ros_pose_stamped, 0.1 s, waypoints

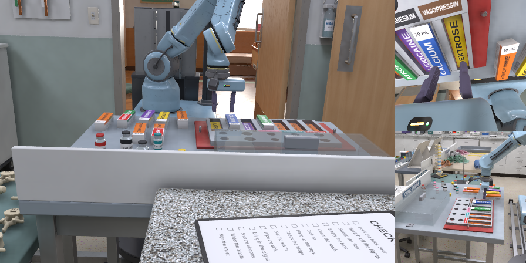R 412 197 925, 1 0 -100, 6 -100 0, 40. Base. Camera 1495 142 1189, -95 0 -30, -1 100 3
pose: {position: {x: 0.4116, y: 0.1970, z: 0.9248}, orientation: {x: -1.000, y: -0.029, z: -0.003, w: 0.000}}
gripper: {position: 0.0405}
base: {forward: 0.0000, left: 0.0000, turn_left: 0.000}

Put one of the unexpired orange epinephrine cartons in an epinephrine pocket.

pose: {position: {x: 0.3934, y: 0.1460, z: 0.9303}, orientation: {x: -1.000, y: -0.016, z: -0.004, w: 0.001}}
base: {forward: 0.0000, left: 0.0001, turn_left: 0.000}
